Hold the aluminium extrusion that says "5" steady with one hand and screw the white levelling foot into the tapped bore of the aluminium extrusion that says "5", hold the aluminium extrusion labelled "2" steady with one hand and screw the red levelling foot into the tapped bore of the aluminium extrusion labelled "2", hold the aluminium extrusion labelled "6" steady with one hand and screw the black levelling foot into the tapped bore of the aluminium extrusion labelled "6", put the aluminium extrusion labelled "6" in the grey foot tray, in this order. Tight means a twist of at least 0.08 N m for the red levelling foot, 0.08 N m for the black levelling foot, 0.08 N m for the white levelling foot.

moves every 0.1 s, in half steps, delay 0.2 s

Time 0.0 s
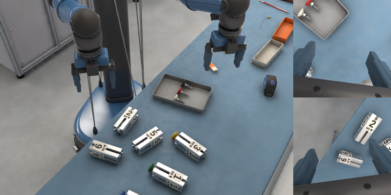C547 R461673424500600500599500516094e428635494 L562673448500600500599500516094e531638518

hold
R500504500 L500504500
R500514500e500516500 L500514500e500516500
R500530500e500534500 L500530500e500534500
R500542500e500542500 L500542500e500542500
R500550500e499542502 L500550500e499542502
R500550500e499542502 L500550500e499542502
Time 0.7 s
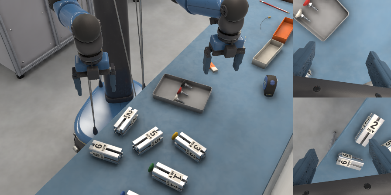C547 R461678424500600500599500516094e428638494 L562679448500600500599500516094e531642518

R500544500e499542502 L500544500e499542502
R500538500e500540500 L500538500e500540500
R499538502e500540500 L499538502e500540500
R500538500e500540500 L499538502e500540500
R500538500e500540500 L500538500e500540500
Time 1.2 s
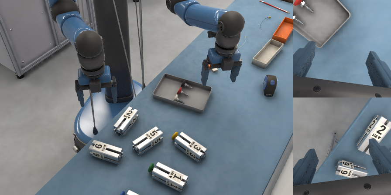C547 R461690424500600500599500516094e428650494 L562690448500600500599500516094e531653518

R500536500e500540500 L500536500e501540498
R500530500e501540498 L500528500e501540498
R500516500e501526498 L500514500e502526496
L500504500
hold
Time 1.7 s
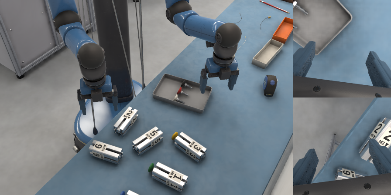C547 R461701424500600500599500516094e428661494 L562701448500600500599500516094e531664518

hold
R499500502
R499500502500500500460 L500500500500500500460
R502496496496494500460 L492498498498490499460
R507490490488482498460 L479496498495474497460
R513482484480468494500 L463494497494456499500
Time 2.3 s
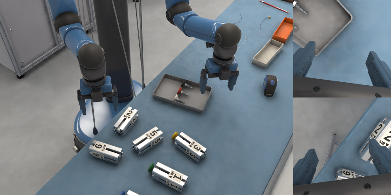C547 R461701424500600500599500516094e428662494 L562701448500600500599500516094e531665518

R516474479473458491460 L448490495493438501500
R518470478471452487500 L440492489495430502460
R522468475471448482500 L439498479498428504460
R524468476470448480500 L436506484500432504464
R526468477472448476500 L433514503502440505500
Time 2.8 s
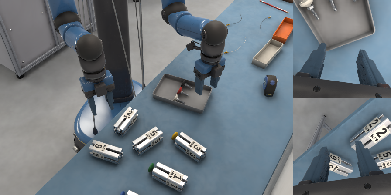C547 R464695419510598481589500546044e427664498 L551699446502600495581501558050e527667521

R526468480475448474500 L440520511504454505500
R525464482478450473500 L452524504505472503500
R526464484481450472500 L469522499505486503500
R526464484485448469500 L485516499504494502500
R525464486488448467500 L494508499
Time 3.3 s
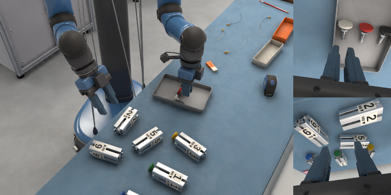C547 R471686413544585471555500583044e422666500 L535703446501600499544501590014e522668522

R524464488491448466500
R523466492494450468500 L500500500
R521468495498456470500
R516472495501462473500
R511476497500470479500
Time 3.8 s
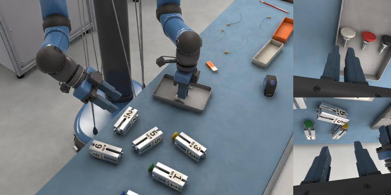C547 R478676409576564493509500600044e419661489 L533706445500600500541500591014e522668522

R505484498500482487500
R504492500501490494500
R502496501
R500498500501498498500
hold
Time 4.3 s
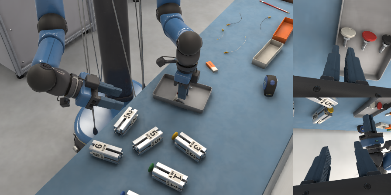C547 R481671408585550513485500599044e419655479 L533706445500600500542500591014e522668522

R500500500
hold
L501504503
L503514506
L505526507500502500500
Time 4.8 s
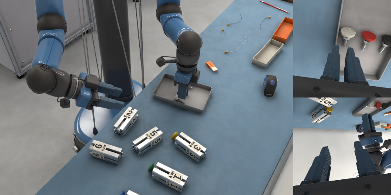C547 R481671408586550514484500599044e419654478 L533706445500600500542500591014e522668522

L506534505
L504534505
L501532503
L500524500498500499500
L500516500
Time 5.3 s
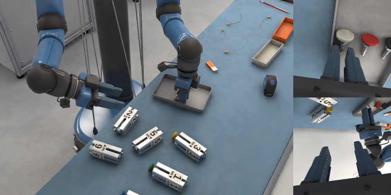C547 R481671408586550514484500599044e419654478 L534713447500600500542500591014e522668524

L500508500
L500504500
hold
hold
L499498502500500500486
